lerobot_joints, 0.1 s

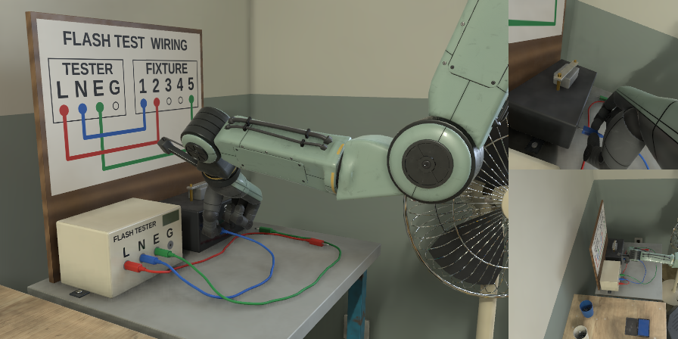R joints -40 13 84 -39 -86 100, 579 253 917, 24 16 -96, 57 -82 0, 0, tips 22 42 128, 24 67 131, 8 54 76, -14 52 67. Torso joints 797. Base. Camera -323 498 1234, 93 -32 -20, -33 -94 0
{"j1.pos": -40.4, "j2.pos": 13.3, "j3.pos": 84.2, "j4.pos": -38.6, "j5.pos": -86.3, "j6.pos": 100.1, "grip.pos": 0, "thumb_x.pos": 21.5, "thumb_y.pos": 42.5, "thumb_z.pos": 127.8, "index_x.pos": 24.5, "index_y.pos": 67.1, "index_z.pos": 130.9, "middle_x.pos": 7.8, "middle_y.pos": 54.2, "middle_z.pos": 75.6, "ring_x.pos": -13.6, "ring_y.pos": 51.6, "ring_z.pos": 67.2, "t1.pos": 796.9, "forward.pos": 0.0, "left.pos": 0.0, "turn_left.pos": 0.0}

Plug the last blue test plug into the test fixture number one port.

{"j1.pos": -40.4, "j2.pos": 13.9, "j3.pos": 83.5, "j4.pos": -38.7, "j5.pos": -86.4, "j6.pos": 100.6, "grip.pos": 0, "thumb_x.pos": 23.4, "thumb_y.pos": 53.1, "thumb_z.pos": 123.0, "index_x.pos": 26.5, "index_y.pos": 56.2, "index_z.pos": 124.8, "middle_x.pos": 7.8, "middle_y.pos": 54.3, "middle_z.pos": 75.5, "ring_x.pos": -13.6, "ring_y.pos": 50.7, "ring_z.pos": 67.8, "t1.pos": 796.9, "forward.pos": 0.0, "left.pos": 0.0, "turn_left.pos": 0.0}
